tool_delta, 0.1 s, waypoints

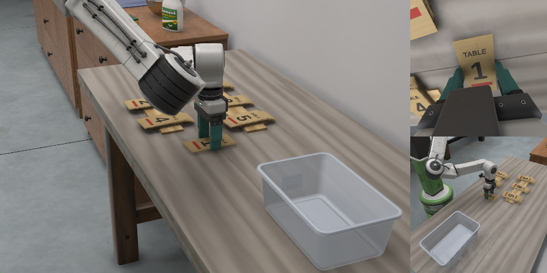R 14 682 1381, 0 100 0, 40 0 -92, 66. Base. Camera 1498, 0 44 90, 100 0 0

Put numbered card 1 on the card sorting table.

R501500502500500501510 B500500500
